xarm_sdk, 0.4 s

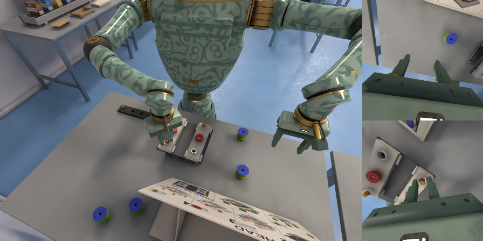R 507 -25 117, 1 0 -100, 65 -76 1, 24. L 479 360 167, 1 1 -100, -13 -99 -1, 62. Base. Camera 855 129 655, -63 -17 -76, -24 97 -3
right.set_servo_cartesian([507.2, -25.4, 116.9, 179.4, -0.5, 40.5])
right.set_gripper_position(182)
left.set_servo_cartesian([479.5, 359.8, 167.2, -179.6, -0.2, -7.6])
left.set_gripper_position(482)
base.move(0.0, 0.0, 0.0)

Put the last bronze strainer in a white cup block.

right.set_servo_cartesian([506.6, -25.5, 121.5, 179.4, -0.6, 40.5])
left.set_servo_cartesian([479.4, 359.7, 167.5, -179.6, -0.3, -7.6])
base.move(0.0, 0.1, 0.0)
